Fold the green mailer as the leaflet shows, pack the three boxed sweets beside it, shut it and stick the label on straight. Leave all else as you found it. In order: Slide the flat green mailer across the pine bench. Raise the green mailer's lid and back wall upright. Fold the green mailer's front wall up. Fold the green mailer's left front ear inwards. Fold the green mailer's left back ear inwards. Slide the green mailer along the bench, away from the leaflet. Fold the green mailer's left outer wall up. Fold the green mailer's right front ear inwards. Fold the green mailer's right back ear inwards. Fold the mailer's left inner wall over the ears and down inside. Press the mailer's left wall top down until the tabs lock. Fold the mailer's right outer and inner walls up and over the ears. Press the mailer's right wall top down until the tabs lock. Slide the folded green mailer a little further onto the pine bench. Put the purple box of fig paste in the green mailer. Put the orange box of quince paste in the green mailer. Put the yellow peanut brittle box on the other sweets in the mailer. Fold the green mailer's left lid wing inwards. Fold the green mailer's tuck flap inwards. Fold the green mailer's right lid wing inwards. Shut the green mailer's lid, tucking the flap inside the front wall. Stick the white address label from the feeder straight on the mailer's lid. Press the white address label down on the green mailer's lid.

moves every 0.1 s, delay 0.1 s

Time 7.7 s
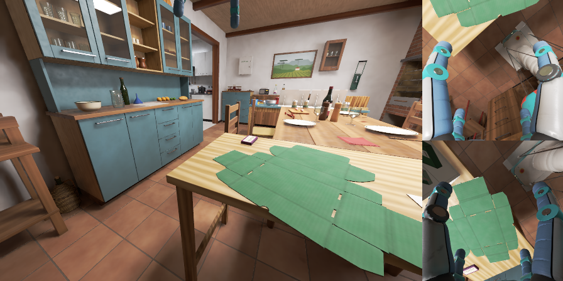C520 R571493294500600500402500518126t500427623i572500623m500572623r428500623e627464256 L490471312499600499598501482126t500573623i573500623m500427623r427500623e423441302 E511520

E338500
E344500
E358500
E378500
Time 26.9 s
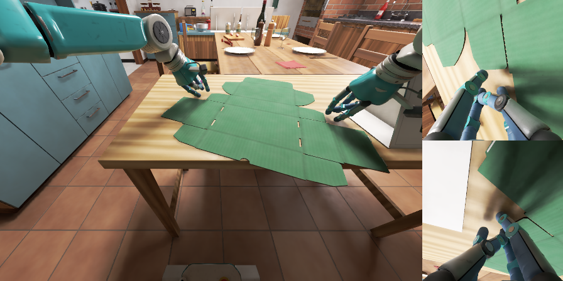C542 R593554338501594534410485542000t500519614i515500630m500524631r482500631e634486263 L490554372548579538522531408000t500482613i518500630m500477631r482500630e427499291 E500543

R488508497i506500502 L499503487m500505499r499500500
R486506497500499500500i507500502 L495502484499499501500t500497497r496500501
R489504497500497500500m500497499 L491501485498497502500m500502500
R490504496500496500500i513500504m500497499 L488501484498496502500r493500502
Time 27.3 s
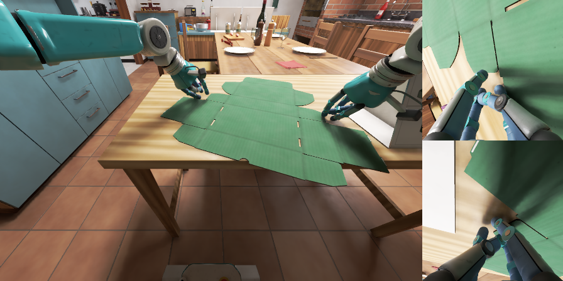C542 R589555337501594535410485541000t500519614i506500627m500523630r482500631e633487264 L488555367547580539523531408000t500482613i518500630m500477631r488500629e420502289 E500543

R490504496500495500500i514500504m500496500 L486501481497495503500r492500503
R489504497499494500500i516500504 L484501479497494503500m500505499r491500503e476500495
R488504497499494500500i518500504m500495500 L484501479497494503500m500504499r490500503e478500495
R488504496499495500500t500503497i521500504 L485502479496495503500r493500502
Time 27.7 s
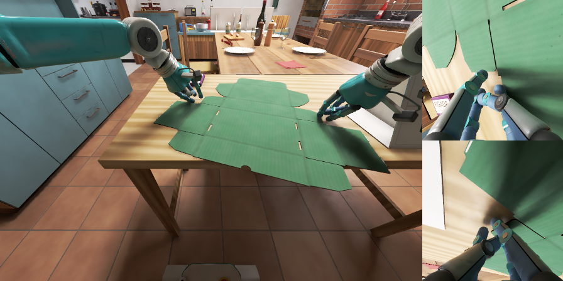C542 R586555337499594535407485535000t500519614i506500628m500523631r482500631e632488265 L483555361542582539529529409000t500482613i518500630m500476631r488500629e412502287 E500543

R488504496499494500500t500503497i522500504m500495499 L485503479496495504500t500497497m500504499r492500502
R488504496499494500500i523500504 L486502479496494504500m500505499r490500502
R488505496499494501500i524500504m500498499 L486502479496494503500r489500502
R488505496499494501500i525500504m500499500 L486503479496495503500r488500502
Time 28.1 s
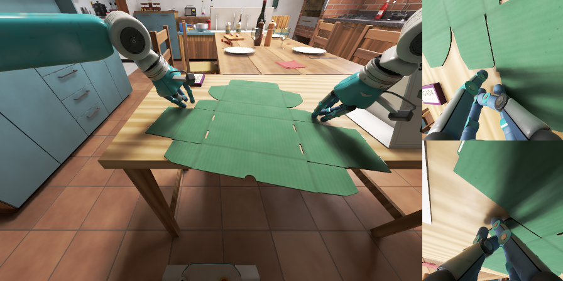C542 R581555336496594535405486526000t500518614i507500628m500523631r482500631e631488266 L477555351534586539536526410000t500482612i518500630m500477631r488500630e403503283 E500543

R488505496499495500500t500504496i527500504m500499500 L486503479496495503500r486500502
R488505496499495500500i528500504 L487502478496494503500
R488505496499494501500i529500504 L487502478496494503500r484500503
R487505496499494501500t500502497i530500504 L488503479496495503500r483500503
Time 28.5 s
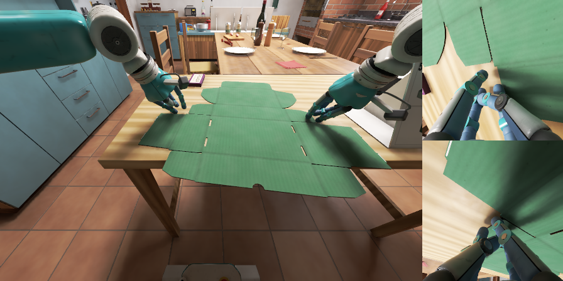C542 R578555335494594535403486520000t500519613i507500628m500525631r482500631e630489267 L472555343529588537541524412000t500482612i518500630m500477631r489500629e398504281 E500543

R487505496499494500500t500503497i531500503 L488503479496494503500
R487506496499494500500i530500503 L488503478496494503500r483500502
R487506495499494501500i528500502 L489504478496495503500t500498498r482500502
R489506495499495501500i527500502 L491504482496495502500t500498497r482500502
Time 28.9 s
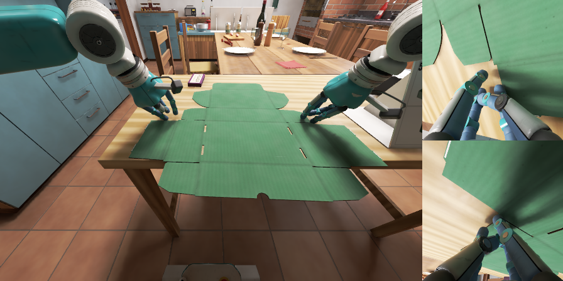C542 R573555335490594534401486510000t500519613i510500629m500525631r482500631e629489269 L467555333522591535548521415000t500482613i518500630m500477631r487500630e393505277 E500543

R492506496i525500502 L493504486496496501500t500498498r481500502
R495506497499498500500i527500503 L495504491t500497497r481500502
Rt500502498i527500504 Lt500497498m500504499r480500501
Ri532500505 Lr479500501
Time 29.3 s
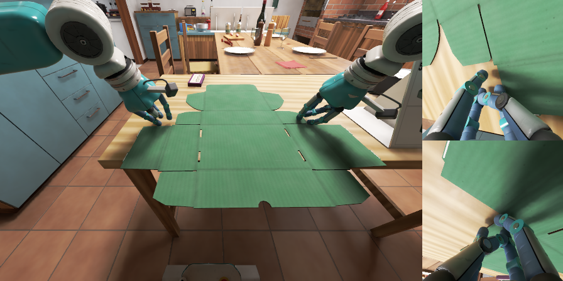C542 R570555334489594533401486506000t500519613i512500626m500525631r482500631e628489269 L465555329520592533551519416000t500482613i518500630m500478631r487500630e391505276 E500543

L499504498499500501500t500497497
Rt500503497i532500505 Lt500498497r481500501
R499505497i532500505 L499502499m500501500r479500502
R500498498i533500505 L498494500t500498498r482500503e498494503
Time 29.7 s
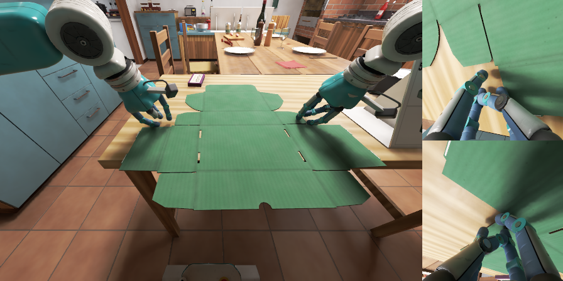C542 R570555334489594533401486506000t500519613i514500626m500525631r482500631e628489269 L465555329519592533551519416000t500482612i518500630m500478631r483500627e392505276 E500543

R499489499i528500506e501491503 L498486502499499500500r483500504
R486484490501495496500i523500503 L495486506497496495500r488500502
R469482479504490491500i514500501 L491490509495494489500t500497498r505500501
R460482474505487489500i499500500 L488494510494492486500t500498498r511500501
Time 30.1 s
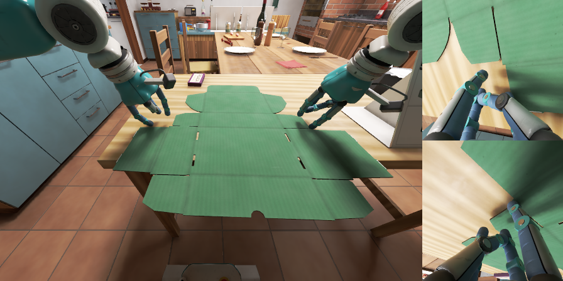C542 R566550331491594534401490500000t500519613i541500632m500525631r482500631e627486272 L463550331523592531555514418000t500482612i518500630m500477631r465500631e389503276 E500543

R460485474506486490500i484500500 L490495510493491485500r512500500
R463490475507486491500i480500499 L492495511493491485500m500505499
R464493475507486492500i484500499 L492495511494492485500t500498498r507500499
R466494476507486493500i490500499 L493496510494492485500r505500500
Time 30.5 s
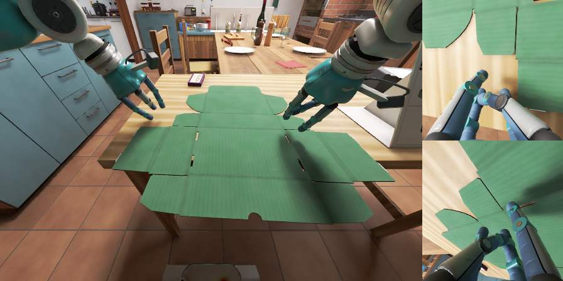C542 R549544320496591541402506479000t500519613i529500632m500525631r482500631e618488279 L459549335540588526566492426000t500482612i518500630m500477631r477500631e385504272 E500543

R469497476507485493500i492500499 L494496510493492486500r505500500
R471499477507485494500i493500499 L496495510493492486500
R472500478507485495500t500504497 L497496510493492486500r503500499
R475501478507484495500t500503498 L497496509493491486500r500500499
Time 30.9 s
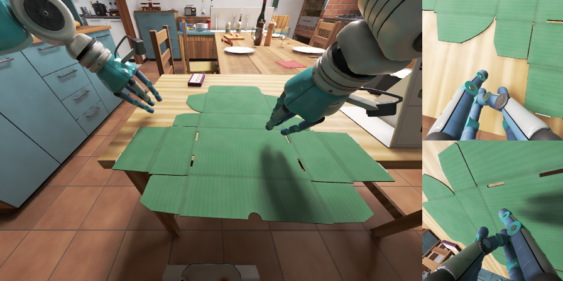C542 R537543312495587549409517461000t500519613i520500631m500525631r482500631e611491283 L457547340553581523571472435000t500482612i518500630m500477631r481500631e385506270 E500543

R477502478507484496500 L498495510494491485500r499500500
R480502479506484496500 L499496510494492485500r499500500
R481503480506483496500t500502498 L501496510493492486500
R483504481506483497500 L502496510493491486500
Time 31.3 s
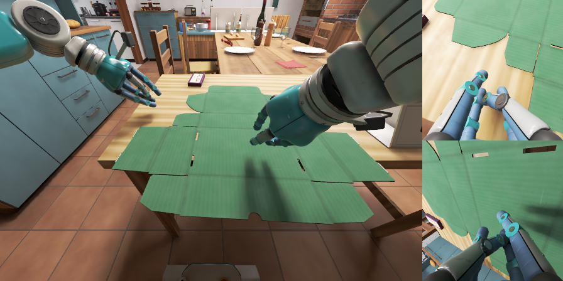C542 R525545301487582556425529441000t500520613i518500631m500525631r482500631e602495287 L457546345569568524569448450000t500482612i518500630m500477631r481500631e387511268 E500543

R485504480505483497500 L503496509493491486500t500497497
R487503480504483497500 L503495510493492486500t500498498
R488503481504483498500 L504495510494492486500
R489503482504483498500 L506496510494491486500m500504499
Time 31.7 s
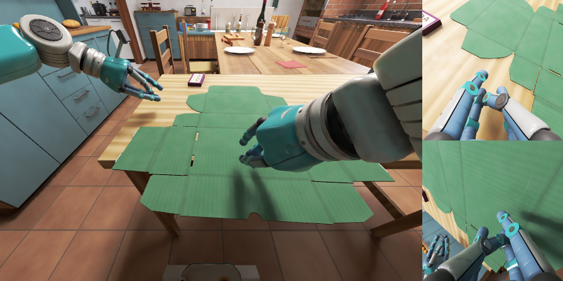C542 R519546294477578558441536427000t500519613i518500631m500525631r482500631e599496288 L458544349578557526562431463000t500482612i518500630m500477631r482500630e390514268 E500543

R491504483504484497500 L507496509493491485500
R495507489502489498500 L508496509493492485500
R498511496 L508496510493492486500m500505499
R500511499 L510496510494491486500m500501500
